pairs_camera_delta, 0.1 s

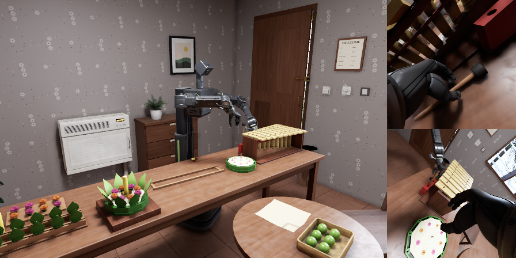R 287 -30 1744, 3 97 26, 83 -17 53, 42, tips 13 12 105, 20 67 105, 6 67 105, -8 34 55, -18 33 50. L 558 129 2163, -2 97 23, -56 -20 80, 26, tips 12 -20 105, 20 -59 105, 5 -58 106, -8 -34 55, -18 -33 50. Base. Camera 1488, -1 -97 -25

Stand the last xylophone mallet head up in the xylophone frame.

R: position x=+0 y=+0 z=+0 grip=-1 thumb thumb_x=+0 thumb_y=+0 thumb_z=+0 index index_x=+0 index_y=+0 index_z=+0 middle middle_x=+0 middle_y=+0 middle_z=+0 ring ring_x=+0 ring_y=+0 ring_z=-1 little little_x=+1 little_y=+0 little_z=-1 | L: position x=+1 y=+12 z=+3 rotation rx=+0.0 ry=+0.1 rz=-0.1 grip=+1 thumb thumb_x=+0 thumb_y=+0 thumb_z=+0 ring ring_x=+0 ring_y=+0 ring_z=-1 little little_x=+0 little_y=+0 little_z=-1 | base forward=+0 left=+0 turn_left=+0.0
